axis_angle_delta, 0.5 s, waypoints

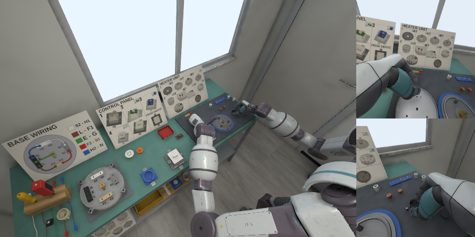R 682 -239 33, 40 38 -83, 69 -72 0, 14, tips 21 33 153, 23 79 155, 9 54 90. L 711 122 129, 16 -62 -76, -97 -24 0, 2, tips 21 -42 153, 24 -74 155, 9 -54 92. Base. Camera 242 690 1034, 49 -39 -78, -58 -81 3

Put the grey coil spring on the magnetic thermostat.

right position: -0.3 2.5 6.0; rotation: 0.03 -0.10 0.99 2.0; gripper: 0.0; thumb: 0.1 1.3 -0.3; index: 0.2 -1.1 -0.3; middle: 0.0 0.0 -0.6
left position: 0.0 0.0 0.0; thumb: 0.0 0.0 0.0; index: 0.0 0.0 0.0; middle: 0.0 0.0 0.0
base: 0.0 0.0 0.0
